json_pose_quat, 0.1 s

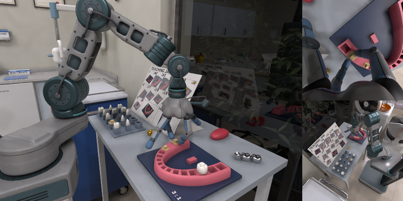R 509 -72 59, 4 0 -100, -99 -16 -4, 160, tips 0 -126 136, 22 0 158, 0 126 136, -22 0 158. Base. Camera 143 -542 383, 46 83 -30, 87 -49 0
{"arm": {"position": [0.509, -0.072, 0.059], "rotation": [0.014, -0.761, 0.648, -0.013], "gripper": 0.160, "thumb": [0.000, -0.126, 0.136], "index": [0.022, 0.000, 0.158], "middle": [0.000, 0.126, 0.136], "ring": [-0.022, 0.000, 0.158]}, "base": [0.000, 0.000, 0.000]}

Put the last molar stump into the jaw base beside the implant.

{"arm": {"position": [0.501, -0.072, 0.076], "rotation": [0.014, -0.773, 0.635, -0.013], "thumb": [0.000, -0.127, 0.136], "middle": [0.000, 0.126, 0.135]}}
